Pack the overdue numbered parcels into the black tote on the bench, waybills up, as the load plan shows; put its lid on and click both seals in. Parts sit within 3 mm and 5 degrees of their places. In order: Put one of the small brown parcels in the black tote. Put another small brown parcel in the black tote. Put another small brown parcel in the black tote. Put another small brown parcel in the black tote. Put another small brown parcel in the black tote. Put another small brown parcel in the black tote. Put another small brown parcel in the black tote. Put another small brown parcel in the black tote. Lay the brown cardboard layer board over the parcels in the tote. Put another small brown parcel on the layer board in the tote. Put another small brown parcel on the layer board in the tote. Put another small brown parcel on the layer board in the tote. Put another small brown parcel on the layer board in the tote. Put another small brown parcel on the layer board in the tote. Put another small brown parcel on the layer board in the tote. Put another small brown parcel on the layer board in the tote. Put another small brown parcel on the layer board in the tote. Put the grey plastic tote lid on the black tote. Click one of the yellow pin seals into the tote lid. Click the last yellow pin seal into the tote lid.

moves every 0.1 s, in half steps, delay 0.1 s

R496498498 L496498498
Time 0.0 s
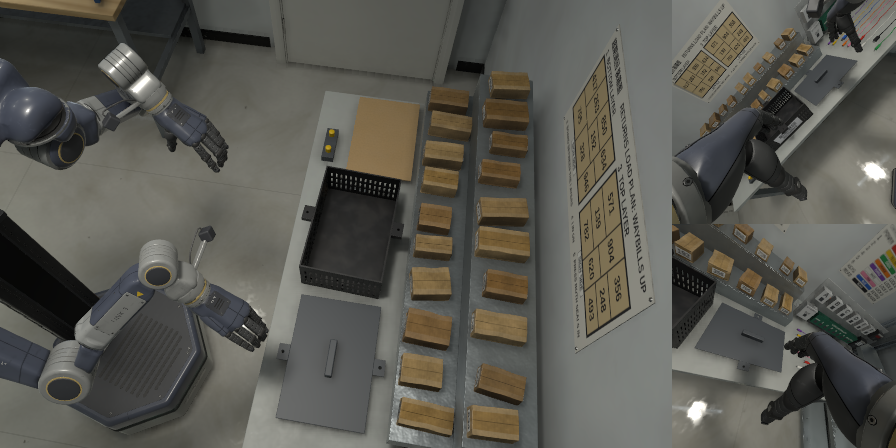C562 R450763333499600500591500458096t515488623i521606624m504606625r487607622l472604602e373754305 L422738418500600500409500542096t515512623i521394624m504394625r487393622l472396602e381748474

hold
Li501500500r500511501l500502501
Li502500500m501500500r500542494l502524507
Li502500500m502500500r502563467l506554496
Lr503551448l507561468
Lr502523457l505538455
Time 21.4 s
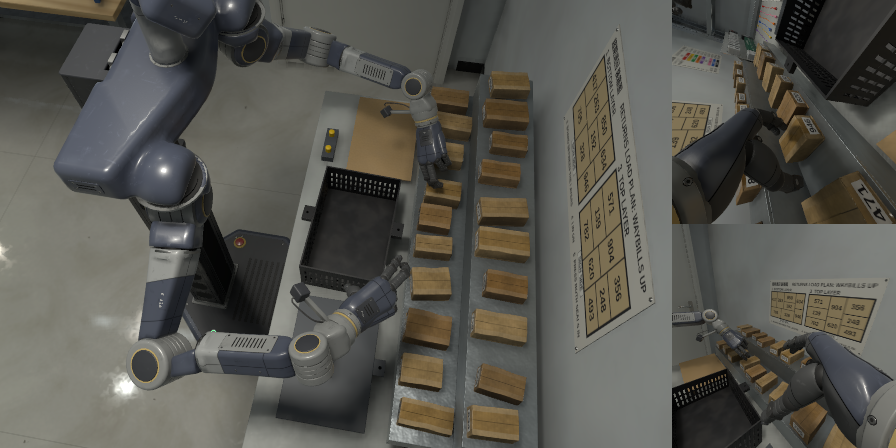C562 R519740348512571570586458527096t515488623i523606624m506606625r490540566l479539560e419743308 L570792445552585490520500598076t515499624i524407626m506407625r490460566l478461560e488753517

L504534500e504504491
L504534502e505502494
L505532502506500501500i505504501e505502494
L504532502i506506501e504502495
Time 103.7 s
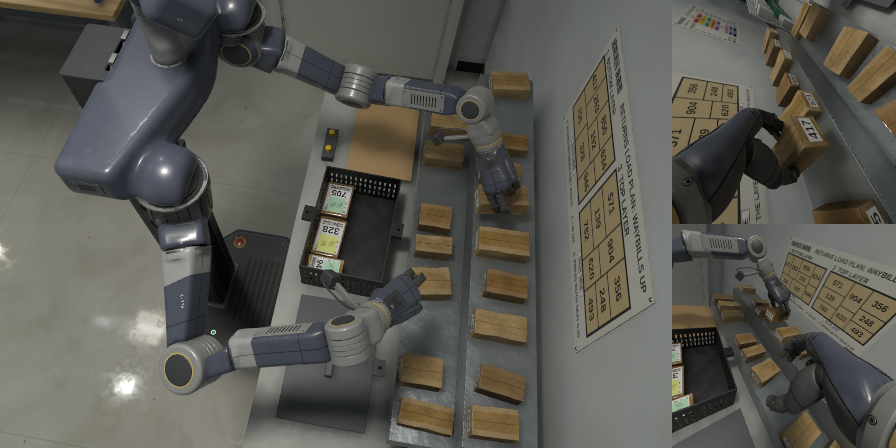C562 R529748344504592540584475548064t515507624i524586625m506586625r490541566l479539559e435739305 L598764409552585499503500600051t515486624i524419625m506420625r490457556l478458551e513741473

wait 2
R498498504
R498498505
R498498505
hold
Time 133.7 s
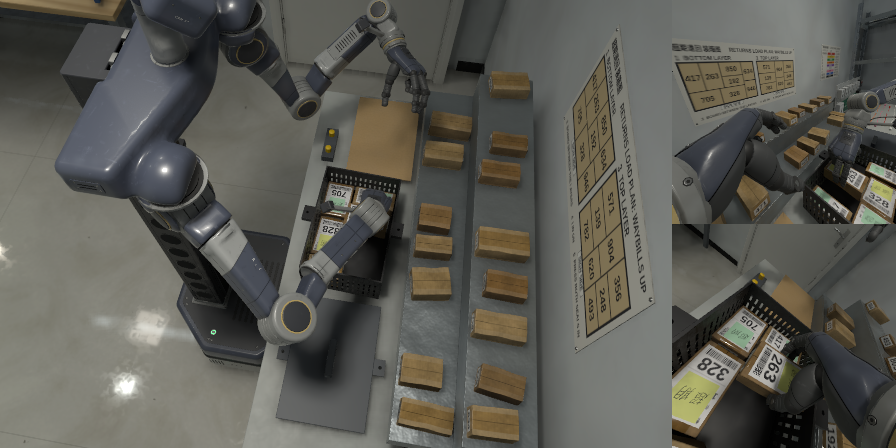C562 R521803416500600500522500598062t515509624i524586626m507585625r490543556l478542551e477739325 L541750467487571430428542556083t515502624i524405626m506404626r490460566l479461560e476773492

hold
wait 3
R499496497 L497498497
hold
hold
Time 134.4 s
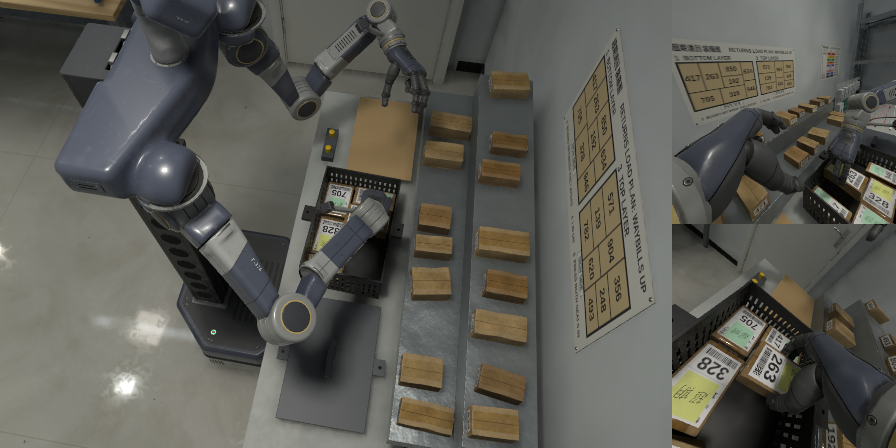C562 R522803415500600500522500598062t515509624i524586626m507585625r490543556l478542551e476739325 L541750466487571430428542556083t515502624i524405626m506404626r490460566l479461560e476773492

hold
R504502502501498503500t501515499i499495500m499492500
R510506502500496504500
R507518503501496503500m500491499
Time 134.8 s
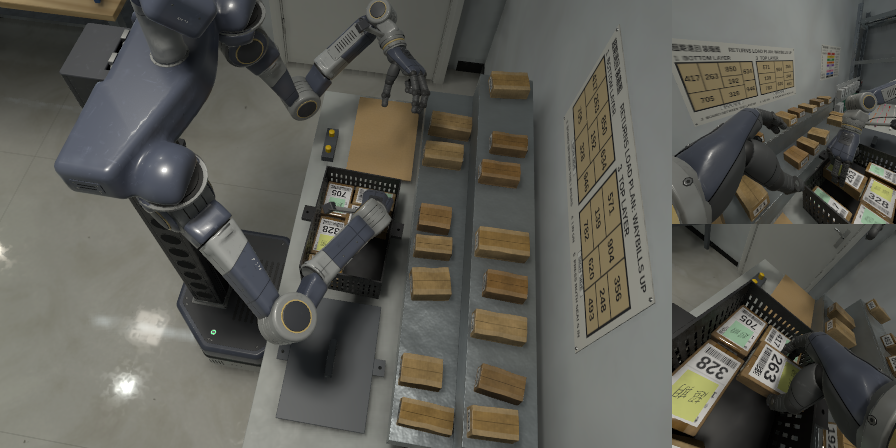C562 R522803415499600500521500598062t515509624i524586626m506585626r490543556l478542551e477739326 L541750466487571430428542556083t515502624i524405626m506404626r490460566l479461560e476773491

R502530501
R498536499
R496536498
R496536500
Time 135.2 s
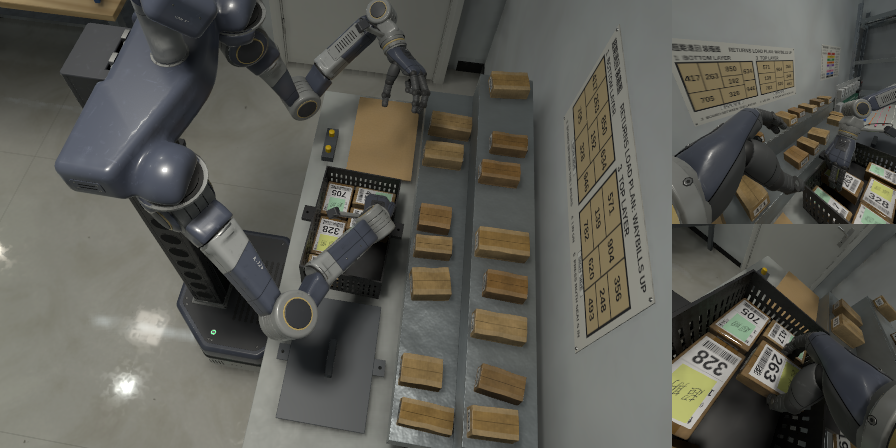C562 R523810416498600501520500598062t516509624i523586626m506585626r490543556l478542551e477743328 L541750466487571430428542556083t515502624i524405626m506404626r490460566l479461560e476773491

R498534499e501510512
R498524499e502506510
R500512500
R498506499t499515499
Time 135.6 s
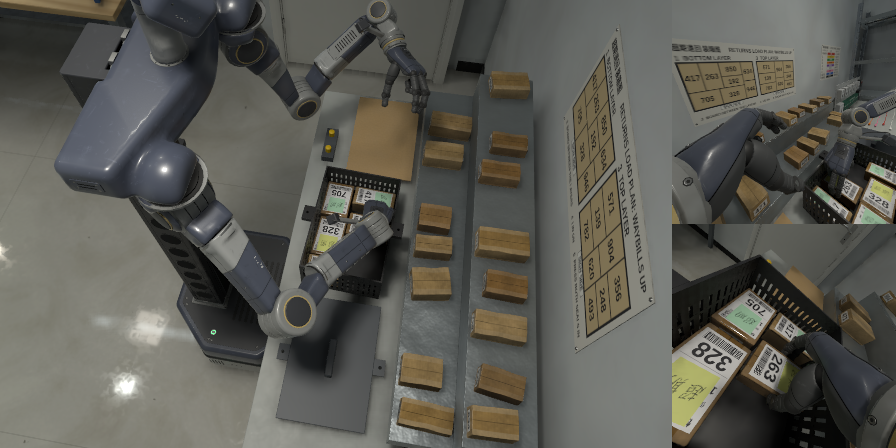C562 R523817416498600501520500598062t516509624i523586626m506585626r490543556l478542551e476745330 L541750466487571430428542556083t515502624i524405626m506404626r490460566l479461560e476772491

hold
hold
hold
R496496500500498500500
R496496500500496500500
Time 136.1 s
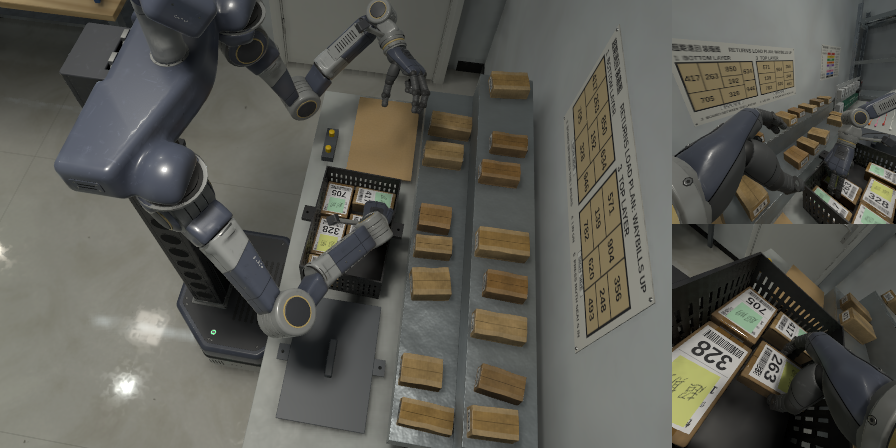C562 R523817416498600501520500598062t515509624i523586626m506585626r490543556l478542551e476746331 L541750466487571430428542556083t515502624i524405626m506404626r490460566l479461560e476772491

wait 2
Rt500512499i500496500m500493499
Rt500504500i500499500m500498500
Rt500499500i500501500m500501500
Rt500498500i500502500m500502500
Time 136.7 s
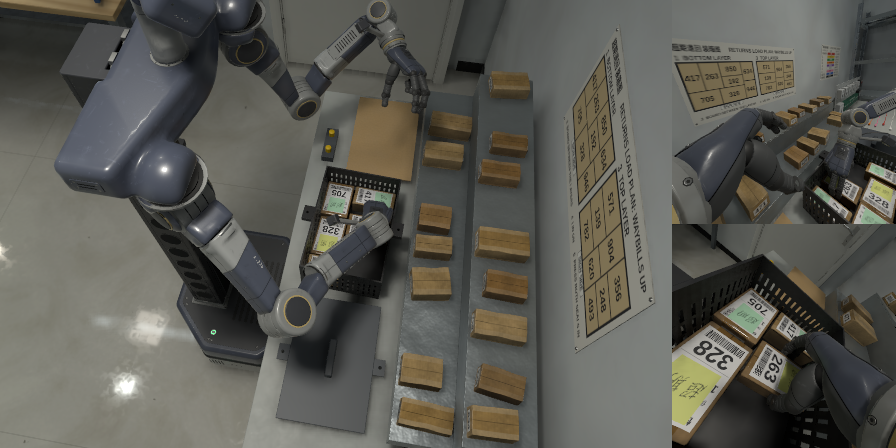C562 R523817416498600501518500598063t515508624i524587626m506586626r490543556l478542551e476746331 L541750466487571430428542556083t515502624i524405626m506404626r490460566l479461560e476772491

Rt500497500i500503500m500503500
Rt500497500i500504500m500504500
Rt500497500i500502500m500503500
Rr500499502l500499501
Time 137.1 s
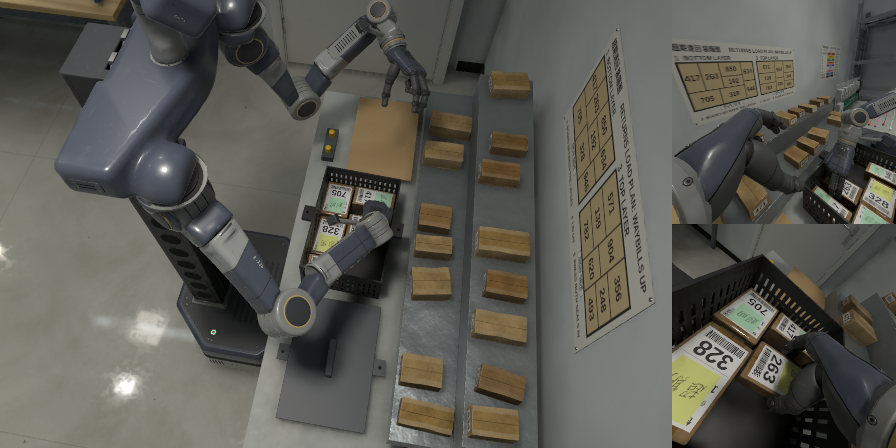C562 R523817416498600501518500598070t515505624i524590626m507590626r490543556l478542551e476746331 L541750466487571430428542556083t515502624i524405626m506404626r490460566l479461560e476772491

Rr500498506l501498506
Rr500498504l500499504
R498498499r500497504l500499503
R497492497513502495500r500498504l501498503
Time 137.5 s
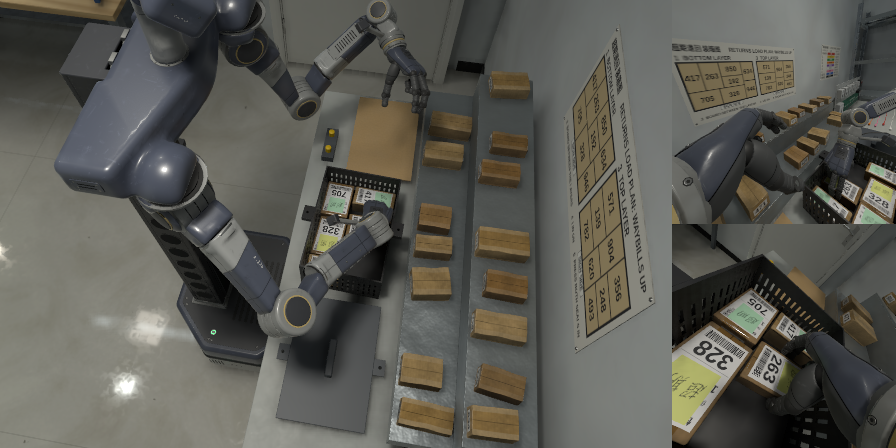C562 R523817416498600501518500598072t515503624i524590626m507591626r490541561l478540555e476746331 L541750466487571430428542556083t515502624i524405626m506404626r490460566l479461560e476772491

R496488494527504493500l501499503
R495486491533506491500
R495488491530506492500r500501502l500500501
R496492494518504493500l500500502
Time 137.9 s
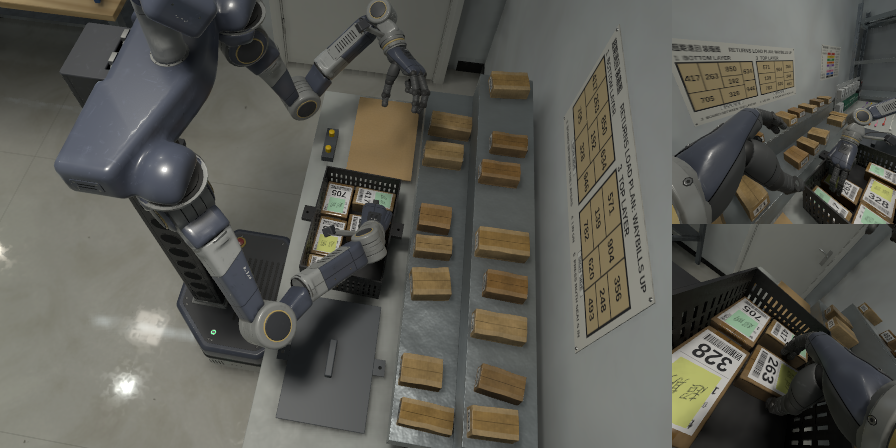C562 R523815415503598520521480596072t515503624i524590626m507591626r490539564l479539558e466752328 L541750466487571430428542556083t515502624i524405626m506404626r490460566l479461560e476772491

R499496497508500497500
R500498500503500499500
hold
hold
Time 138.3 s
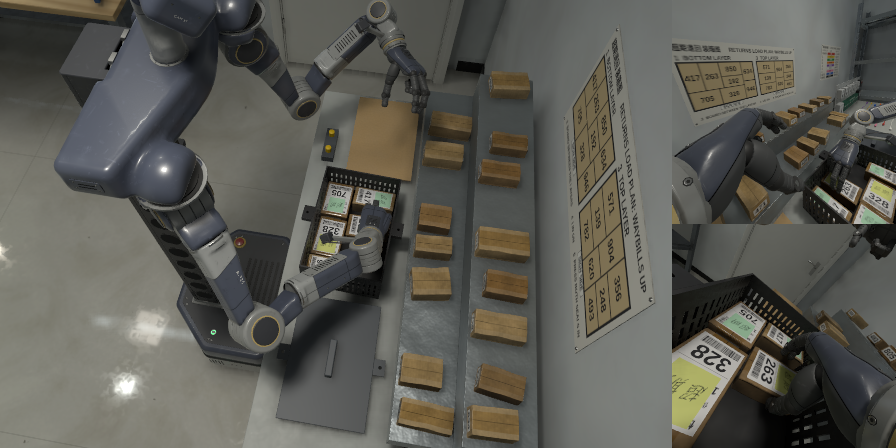C562 R523814415506596526521474594072t515503624i524590626m507591626r490540566l478539560e460757328 L541750466487571430428542556083t515502624i524405626m506404626r490460566l479461560e476772491

hold
hold
R499498508
R500498515
R501500518e516496507
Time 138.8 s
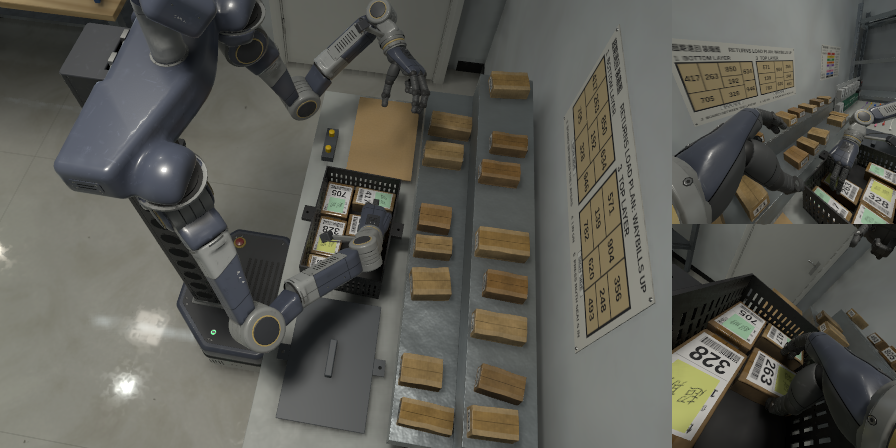C562 R523814416506596526521474594072t515503624i524590626m507591626r490540566l478539560e460757328 L541750466487571430428542556083t515502624i524405626m506404626r490460566l479461560e476772491

R502500521e518496508
R502500521t501501500
R501500518
R501498513
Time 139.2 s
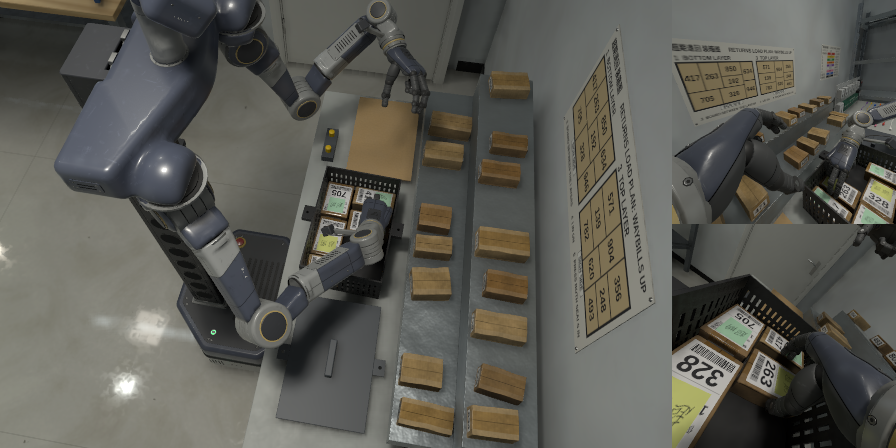C562 R524814420506597525521474594074t515501624i524590626m507591626r490540566l478539560e464756329 L541750466487571430428542556083t515502624i524405626m506404626r490460566l479461560e476773491

R500498509502498501500t500503501
R500498504
hold
Rt500502500
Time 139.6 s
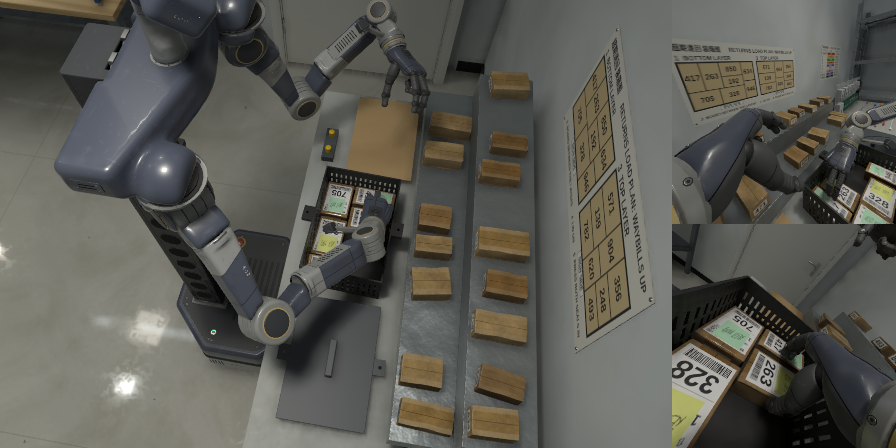C562 R524814422505596526521473594073t515503625i524590626m507591626r490540566l478539560e465756331 L541750466487571430428542556083t515502624i524405626m506404626r490460566l479461560e476773491

hold
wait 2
R498500499t500499500
hold
hold
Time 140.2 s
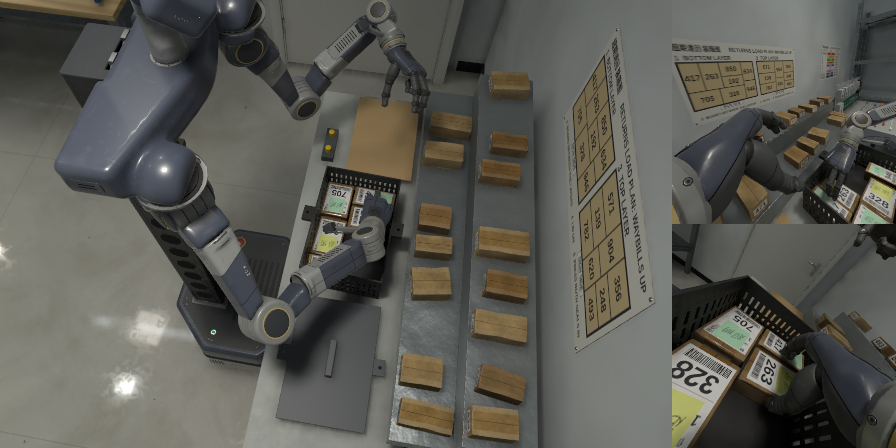C562 R524814422505596526521473594072t515503625i524590626m507591626r490540566l478539560e465756331 L541750466487571430428542556083t515502624i524405626m506404626r490460566l479461560e476773491

R496496494
R494486489
R492460488
R493434492e509470471
R492422494e514462469
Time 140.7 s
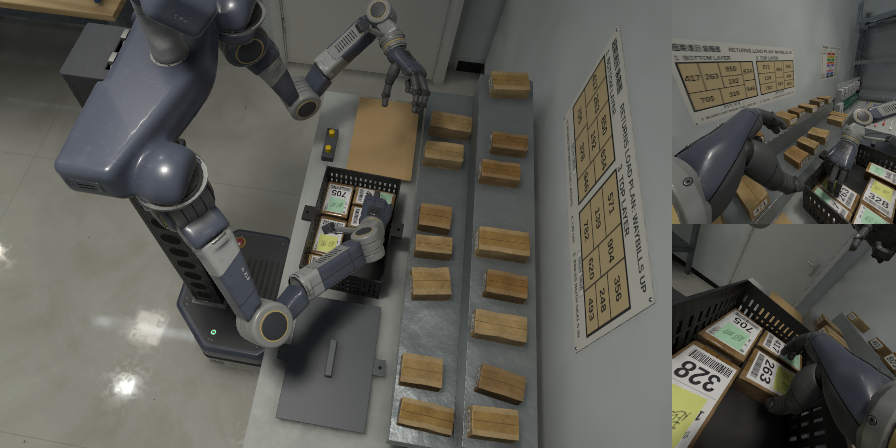C562 R524810420505596526521473594072t515503625i524590626m507591626r490540566l478539560e464755329 L541750466487571430428542556083t515502624i524405626m506404626r490460566l479461560e476773491

R492424494500502500500e510464474
R496428485503506499500e497470472
R501434472506512501500
R506450461508522501500
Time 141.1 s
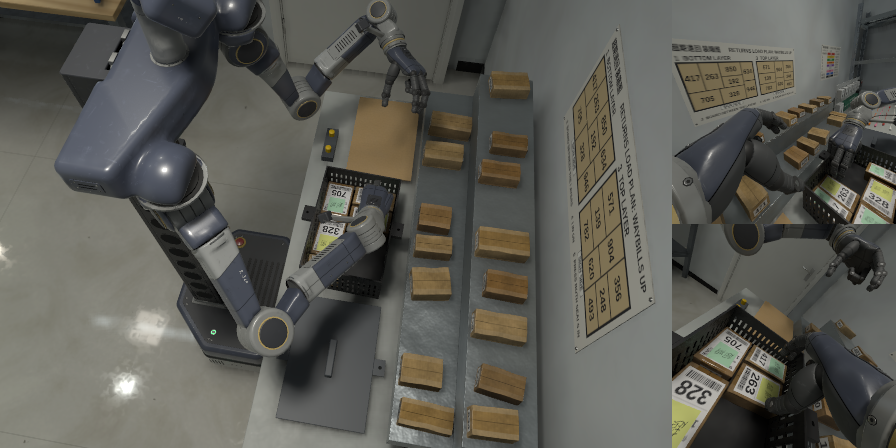C562 R523794418506596526523473594072t515503625i524590626m507591626r490540566l478539560e465747322 L541750466487571430428542556083t515502624i524405626m506404626r490460566l479461560e476773491

R510466452510528502500
R512478444512532503500
R515484441514534502500e441508480
R515486441514534502500
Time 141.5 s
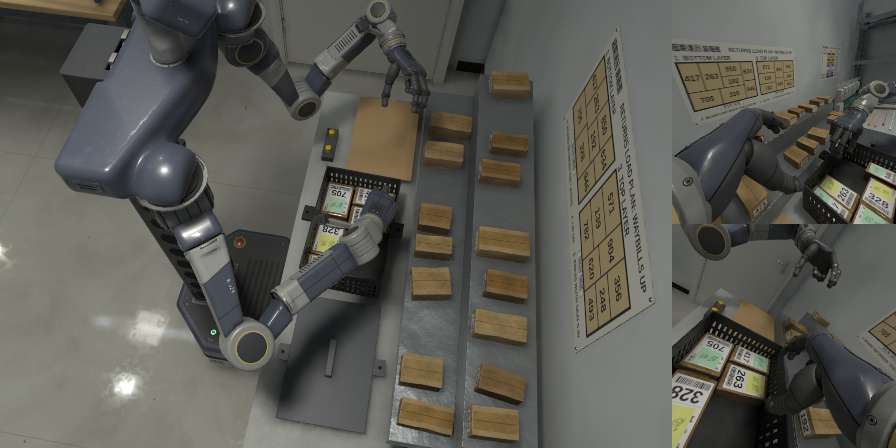C562 R525785408510594532541467585072t515503625i524590626m507591626r490540566l478539560e455747316 L541750466487571430428542556083t515502624i524405626m506404626r490460566l479461560e476773491

R516486439513534501500
R516488439512534503500
R515488441514534504500
R515488441514534502500e454506495
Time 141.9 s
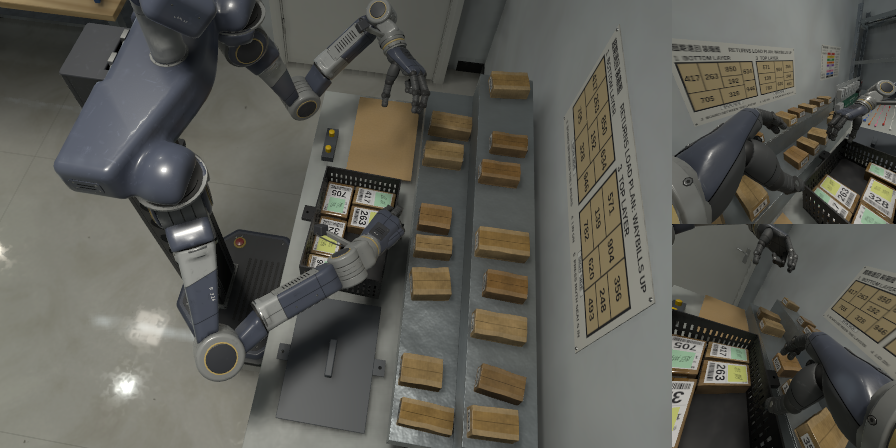C562 R530782395518591538562460568072t515503625i524590626m507591626r490540566l478539560e443749313 L541750466487571430428542556083t515502624i524405626m506404626r490460566l479461560e476772491

R515486441513536501500
R515486441512536503500
R515486443512534503500
R515488443513534501500
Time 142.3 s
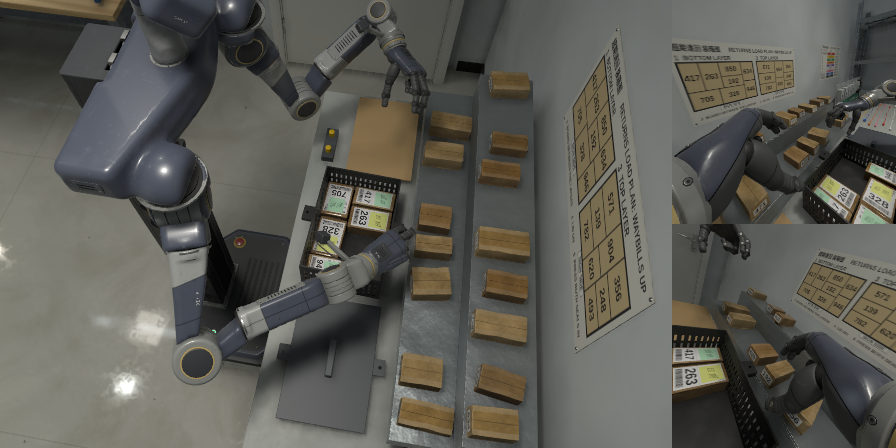C562 R534779382527587541578455544072t515503625i524590626m507591626r490540566l478539560e433750312 L541750466487571430428542556083t515502624i524405626m506404626r490460566l479461560e476773491

R517488442513536501500
R515486441514536502500
R515486443514534502500
R515486443512534503500
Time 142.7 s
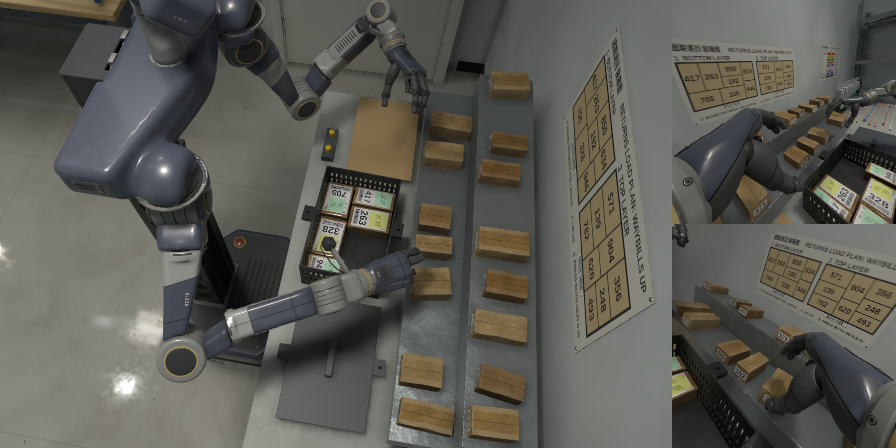C562 R538777370536583541587454517072t515503625i524590626m507591626r490540566l478539560e425754315 L541750466487571431428542556083t515502624i524405626m506404626r490460566l479461560e476773491

R516486444512534503500
R515486441513536501500
R515488441513536501500
R515486443512536503500
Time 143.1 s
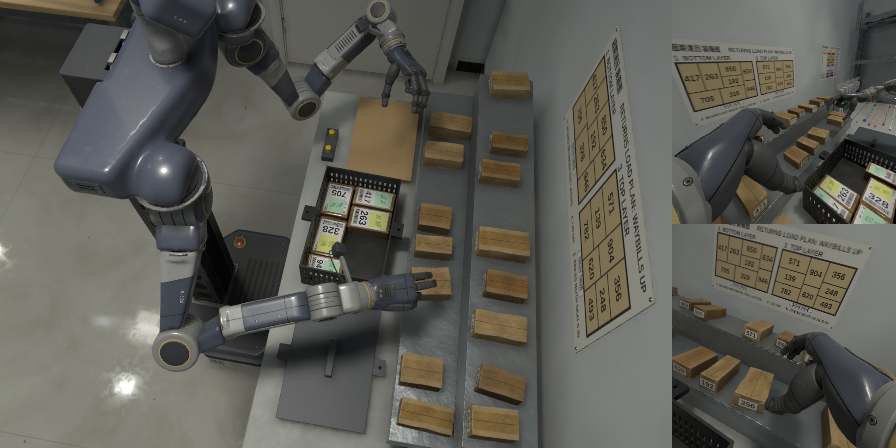C562 R543774357545580539589455489072t515503625i524590626m507591626r490540566l478539560e421761322 L541750466487571431428542556083t515502624i524405626m506404626r490460566l479461560e476773491

R516488444514534504500
R516486444514534502500
R516486444513536501500
R514486445512536503500e524516524
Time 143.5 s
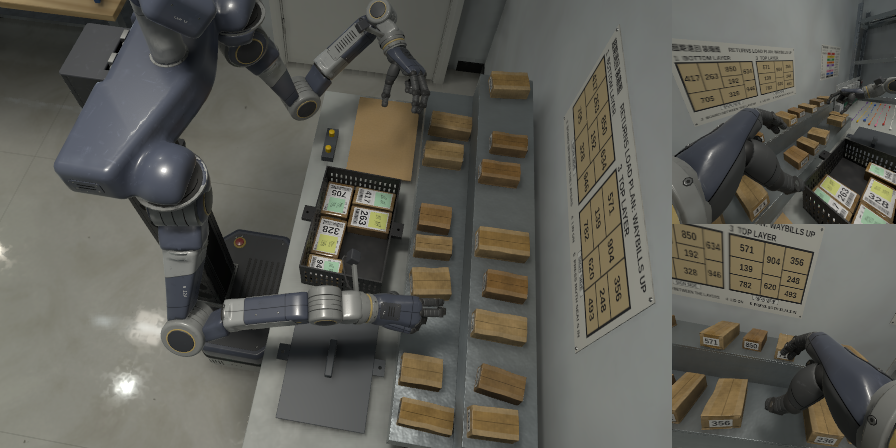C562 R547771344553578534583460462072t515503625i524590626m507591626r490540566l478539560e424768331 L541750466487571431428542556083t515502624i524405626m506404626r490460566l479461560e476773491

R514486445512536503500e529508513
R516486444513536501500
R516488444513534501500
R516486444513534501500
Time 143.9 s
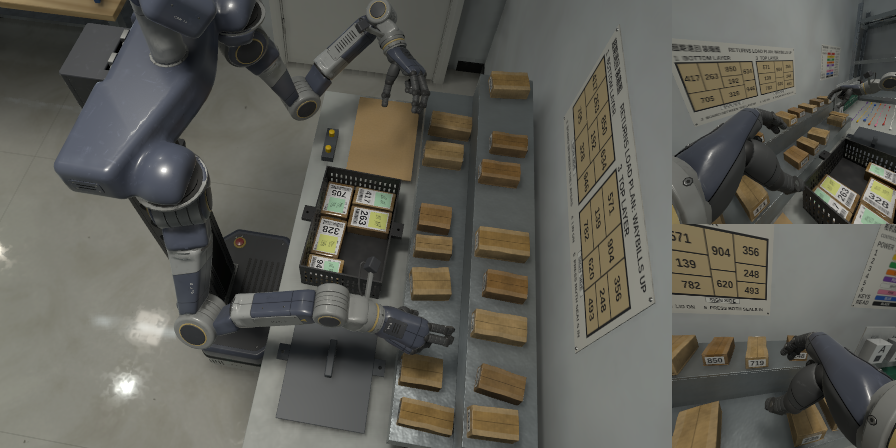C562 R551768331560576526570466437072t515503625i524590626m507591626r490540566l478539560e430771335 L541750466487571431428542556083t515502624i524405626m506404626r490460566l479461560e476773491

R516484444513536501500
R516484444513536501500
R516486444514536502500e542480479
R516486444514536504500
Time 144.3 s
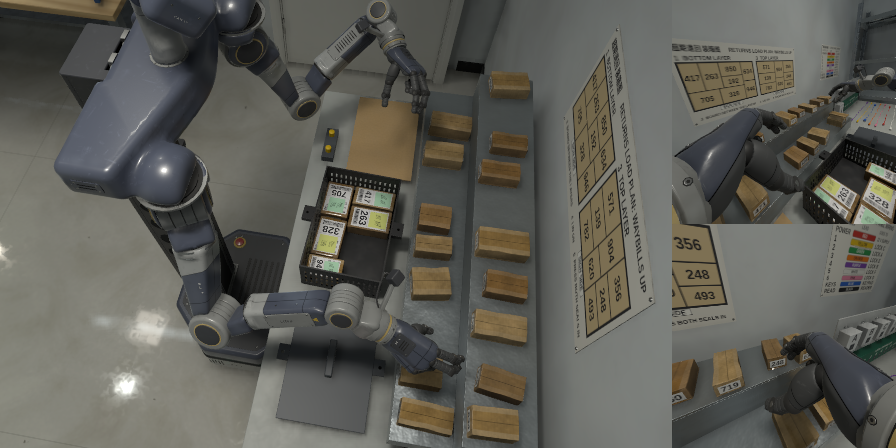C562 R556765318564575517551475418072t515503625i524590626m507591626r490540566l478539560e438770335 L541750466487571431428542556083t515502624i524405626m506404626r490460566l479461560e476773491

R516484444512534503500
R517484446513534501500
R517484446513536501500
R518486445513536501500
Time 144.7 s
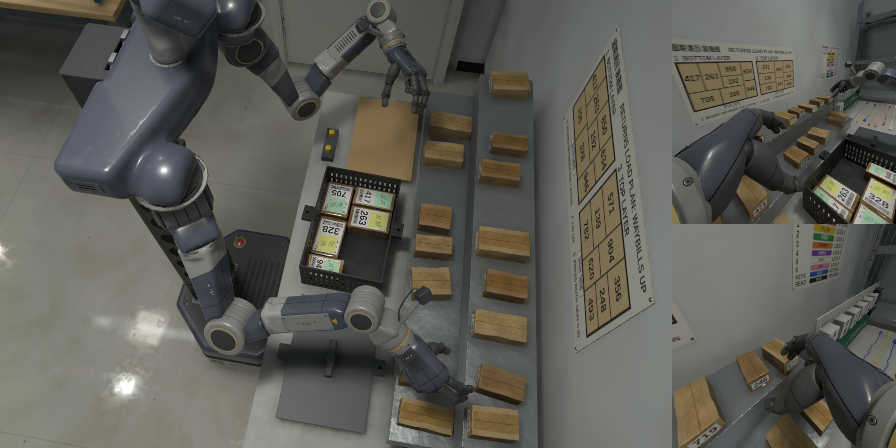C562 R560762305566575508528485405072t515503625i524590626m507591626r490540566l478539560e448764330 L541750466487571431428542556083t515502624i524405626m506404626r490460566l479461560e476772491

R518486445512534503500
R517490446512532503500e552458482
R519498452513530501500e549460484
R524512460508524501500
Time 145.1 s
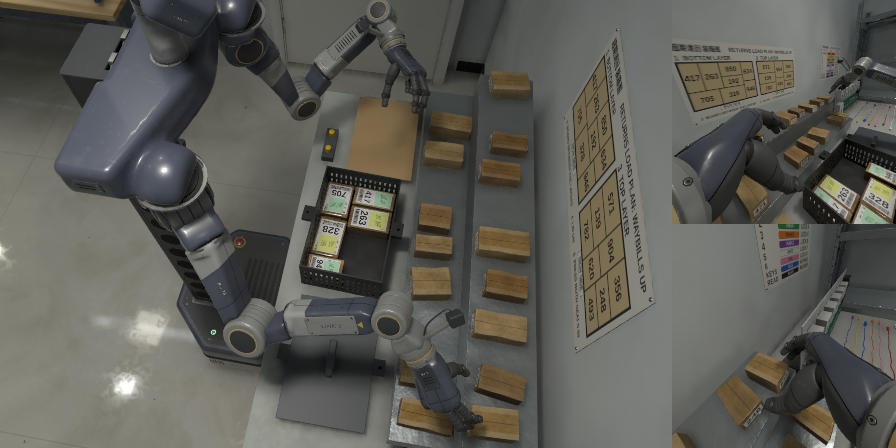C562 R565760293565576498503494400072t515503625i524590626m507591626r490540566l478539560e459757327 L541750466487571431428542556083t515502624i524405626m506404626r490460566l479461560e476772491

R526522472505518502500
R517518481504510502500
R509510491503504499500
R502502496501502498500
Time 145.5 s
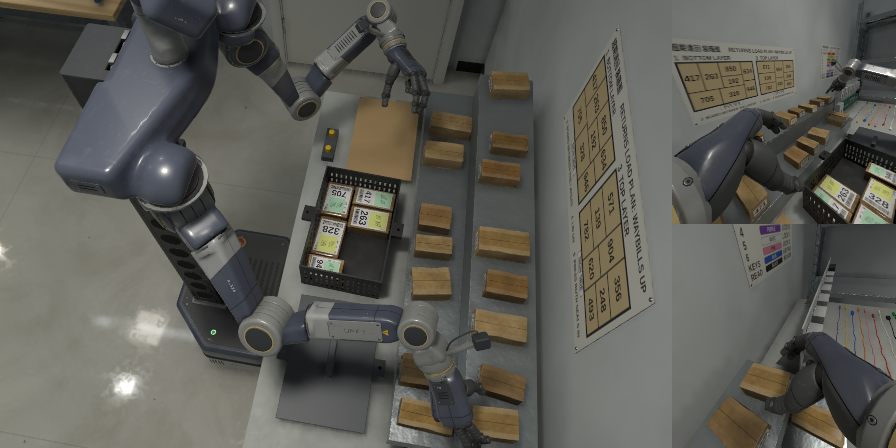C562 R570764286563577493489500401072t515503625i524590626m507591626r490540566l478539560e466751327 L541750466487571431428542556083t515502624i524405626m506404626r490460566l479461560e476773491

R497498501
hold
hold
R506524501498502499500
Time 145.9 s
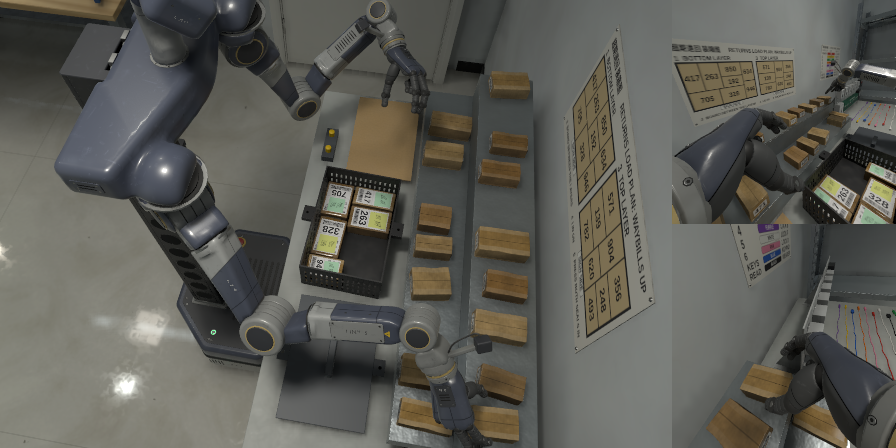C562 R570764285564577493488500401072t515503625i524590626m507591626r490540566l478539560e467751327 L541750466487571431428542556083t515502624i524405626m506404626r490460566l479461560e476773491

R513548499
R515552500
R512542499
R507528499
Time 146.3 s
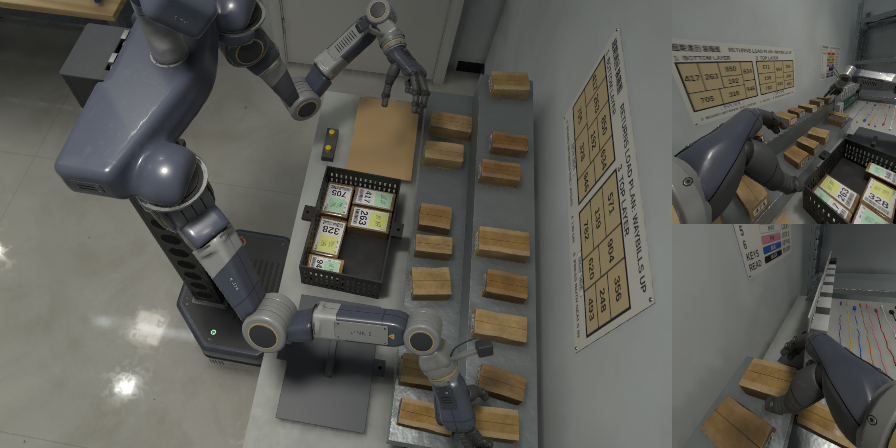C562 R573772285564577492487500401072t515503625i524590626m507591626r490540566l478539560e468752329 L541750466487571431428542556083t515502624i524405626m506404626r490460566l479461560e476773491

R503514499
R500506500
R499504502
hold
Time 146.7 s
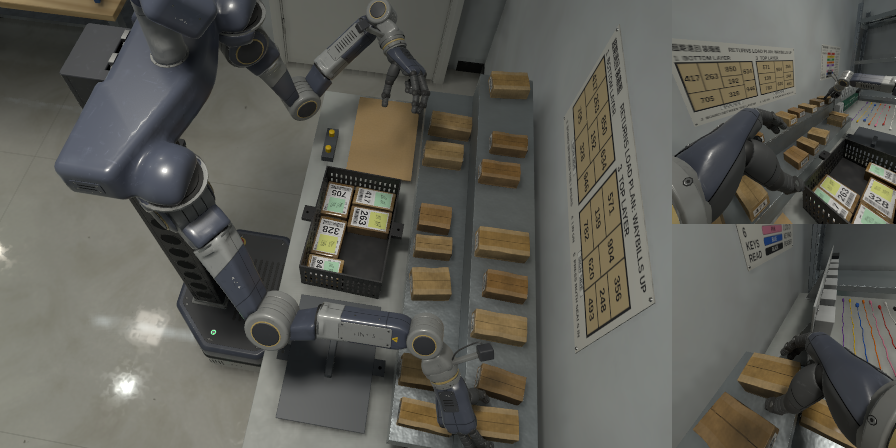C562 R574777285564576492487500401072t515503625i524590626m507591626r490540566l478539560e468753330 L541750466487571431428542556083t515502624i524405626m506404626r490460566l479461560e476773491

hold
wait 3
R497496501
hold
hold
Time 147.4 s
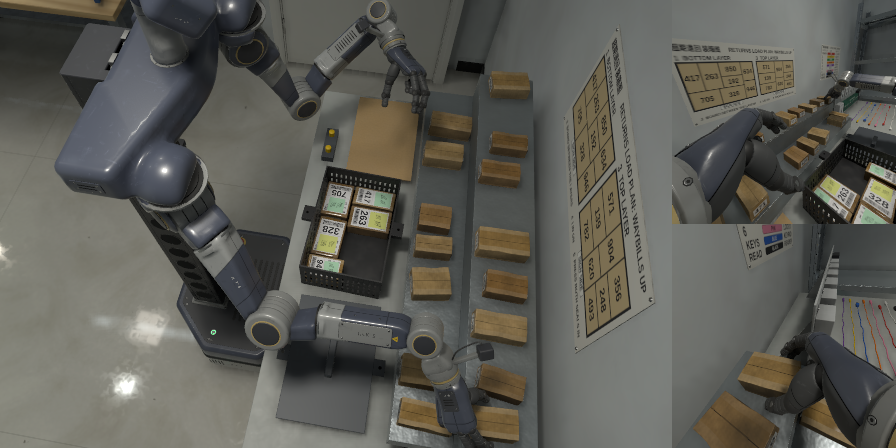C562 R574777285564576492487500401072t515503625i524590626m507591626r490540566l478539560e468753330 L541750466487571431428542556083t515502624i524405626m506404626r490460566l479461560e476773491

hold
Rt500506500i500493500m500492500
Rt500510500i500489500m500488500
Rt500510500i500489500m500488500
Rt500508500i500496500m500494500
Rt500502500i500500499m500499499
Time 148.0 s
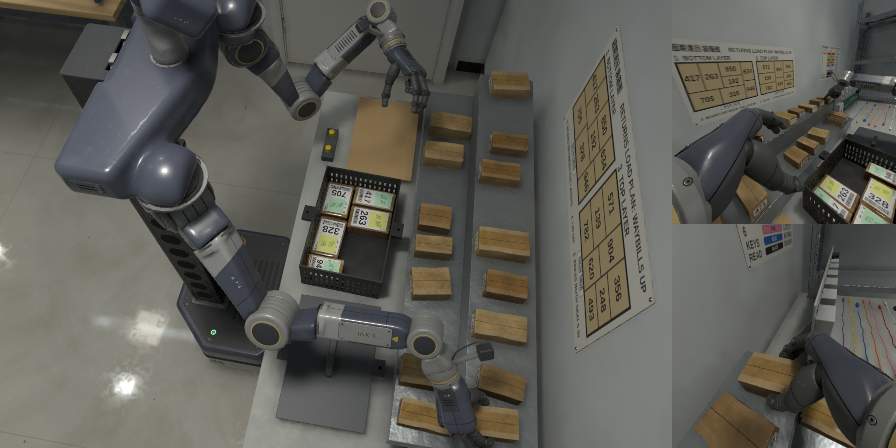C562 R574777285564576492487500401058t515509625i524582626m507582626r490540566l478539560e468753330 L541750466487571431428542556083t515502624i524405626m506404626r490460566l479461560e476773491

Rt500508499i500498499m500497498r500500498l501501498
Rt501514499i499495500m500494498r500500497
Ri499494500l501500497
Rt501515499i499491500m499491499r500500497l501500497
Rr500500497
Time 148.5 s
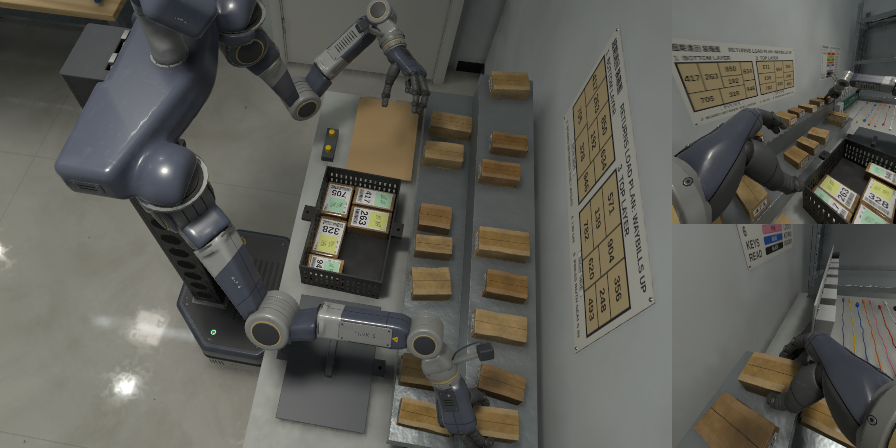C562 R574777285564576492487500401056t515511625i523582625m507582625r490540563l479539557e468753330 L541750466487571431428542556083t515502624i524405626m506404626r490460566l479461560e476773491

Ri500492499r500500497l500500498
Rr500500497l500500498
hold
R497490501t500515498r500501497l500501498 L499500497t500503500i500496499m500497499
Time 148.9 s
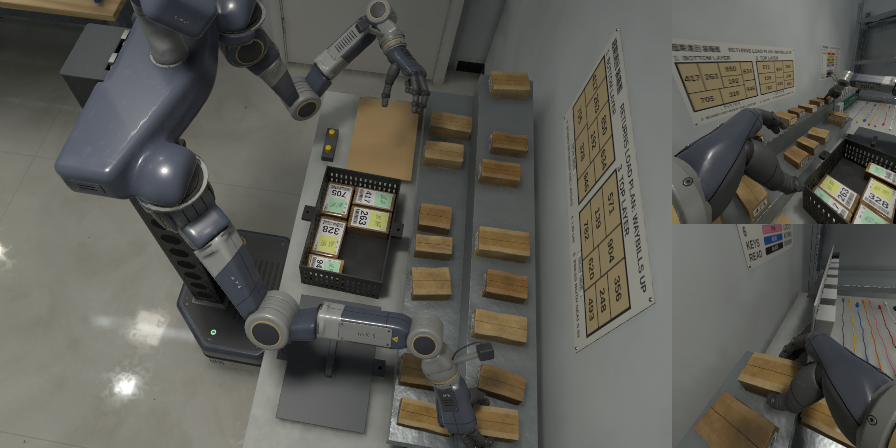C562 R574777285564576492487500401055t515510625i523581625m506581625r490540559l479539554e468753330 L541750466487571431428542556083t515502624i524405626m506404626r490460566l479461560e476773491

R495474502 L501500494497500503500
R488454508501498498500e494492489 L504498486493502506500i500497500
R477440518502494496500r499501499l500501499 L506498481490502507500m500499500
R472440533501488492500 L506498476488502508500
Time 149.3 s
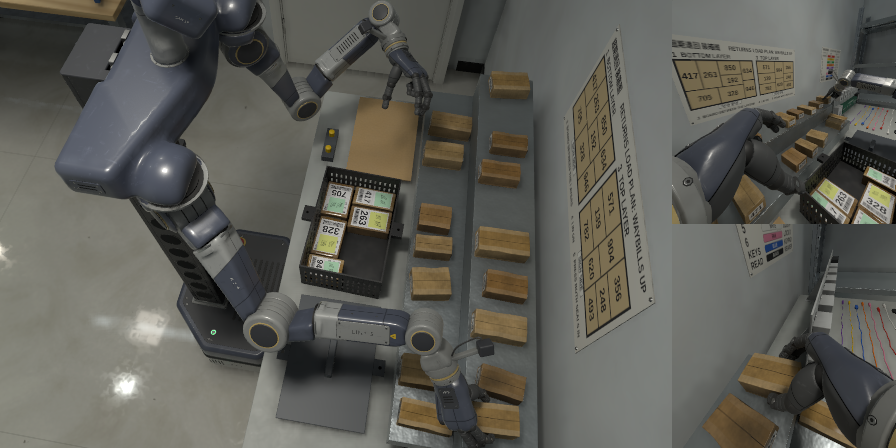C562 R573770286565576493488500401055t515510624i524581625m506581625r490541557l479540552e468752329 L542750464485568428428542555089t515505624i524401625m506401625r490460566l479461560e476773491

R473454549502482486500 L508498473486502511500
R479468561504478482500t501515499r500501499l500501499 L510498467484504512500
R482478569505474480500 L514498460481504513500
R484482570505472478500e454536515 L516498459481504513500
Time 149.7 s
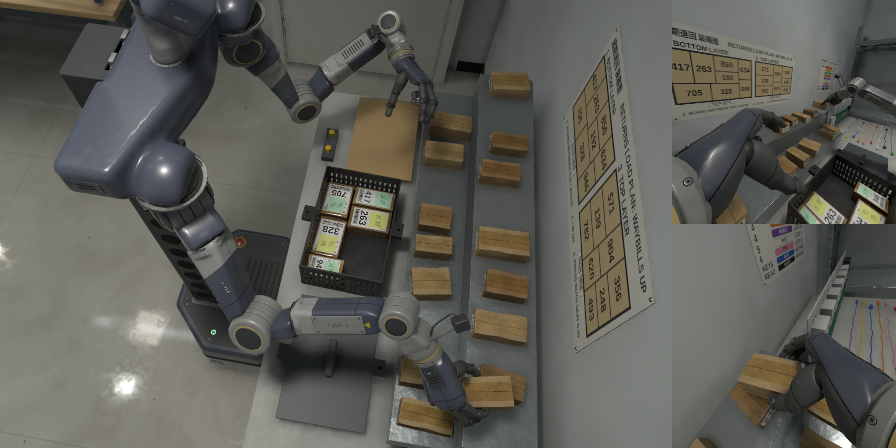C562 R568761298573569504503503400055t515510624i524581625m506581625r490542556l478542551e460758329 L544750457478558421425542552089t515506624i524401625m506401625r490460566l479461560e477773489

R483484571506470476500 L516498459481504513500
R483482571505470478500 L514498458480504515500
R485482572505470478500 L512498457480504515500
R485482572505472478500 L514500458480504515500
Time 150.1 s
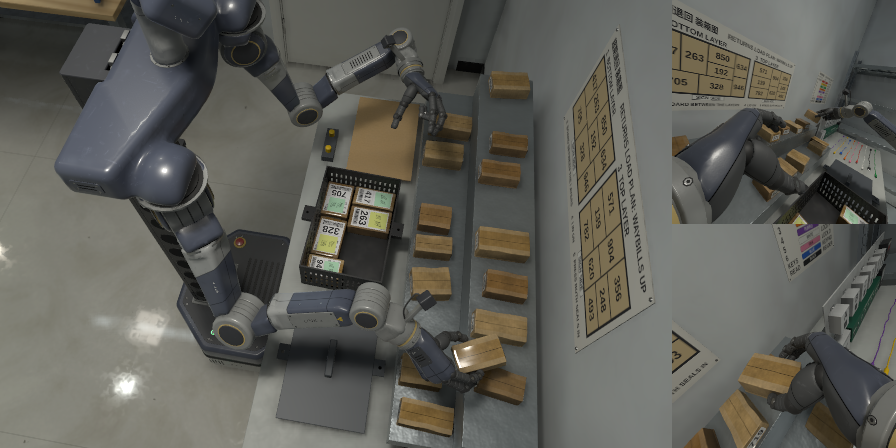C562 R565757314580555523525504403055t515510624i524581625m506581625r490542556l478542551e450766334 L548749447469542415422541548089t515506624i524401625m506401625r490460566l479461560e478773486

R485484572505472478500e463522523 L514500458480504515500
R485484572505470478500e465518519 L515498456480504515500
R485484572505470478500e467516520 L515498456481504513500
R486484570505472478500e469514519 L514498458479504513500
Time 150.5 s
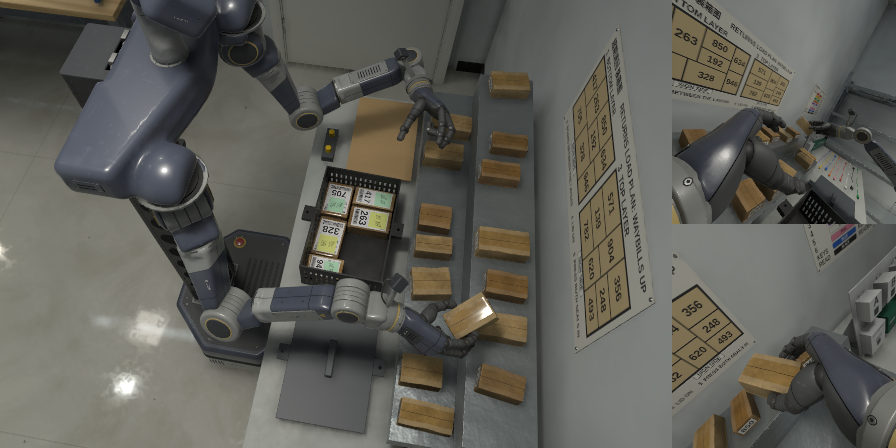C562 R563753331580541543546502411055t515510624i524581625m506581625r490542556l478542551e442771339 L551748437462525411420539545089t515506624i524401625m506401625r490460566l479461560e479773483

R488484571506472476500e473512516 L512500457478504514500
R487484573505470478500 L513500456480504515500
R487482573505470478500 L513498456480504515500
R488482571505472478500 L515498456480504515500
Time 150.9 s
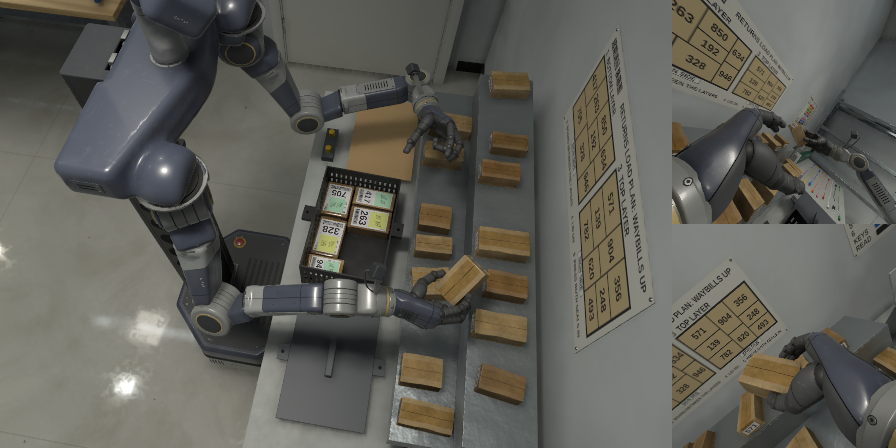C562 R560749347574526562564497424055t515510624i524581625m506581625r490542556l478542551e436774343 L555747428457507410417537542089t515506624i524401625m506401625r490460566l479461560e481772479

R488484571505472478500 L513500456480504515500
R487484573505470478500e487492479 L512500457480504515500
R487484573505470478500e493488473 L512498457480504515500
R487484573505472478500 L513498456481504513500
